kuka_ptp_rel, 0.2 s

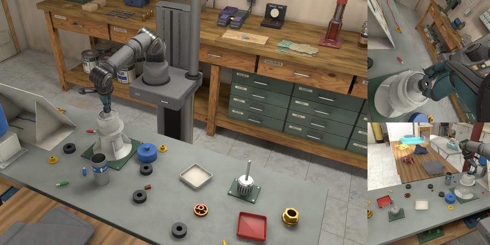R joints -27 50 -37 57 11 108 147, 501 24 228, 8 4 -100, -88 -46 -9, 19, tips 6 24 103, 21 55 105, 6 57 105. Torso joints 575. Base. Camera 1407 796 1014, -73 -34 -60, -44 90 2

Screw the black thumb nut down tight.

PTP_REL {A1 -0.32, A2 -0.20, A3 -0.02, A4 0.37, A5 -0.51, A6 -0.47, A7 -0.64}
GRIP(5.4)
SET_thumb({thumb_x -15.3, thumb_y -30.0, thumb_z 16.5})
SET_index({index_x 3.1, index_y 15.1, index_z 5.6})
SET_middle({middle_x 1.3, middle_y 16.6, middle_z 7.6})
